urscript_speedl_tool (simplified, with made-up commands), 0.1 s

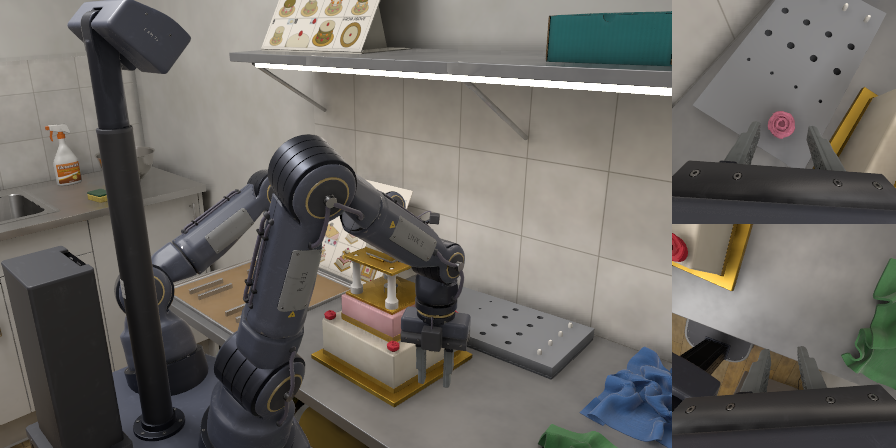R 152 608 912, 0 100 0, 94 0 -33, 33. L 223 645 1380, 50 85 -16, -29 0 -96, 57. Base. Camera 749, -1 33 94, 100 3 0

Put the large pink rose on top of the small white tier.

right: speedl(in_tool([0.000, 0.000, 0.000, 0.00, 0.00, 0.00]), a=5)
right: rq_move(180)
left: speedl(in_tool([0.012, 0.002, 0.047, 0.07, -0.05, -0.12]), a=5)
left: rq_move(122)
set_base([0.000, 0.000, 0.00])
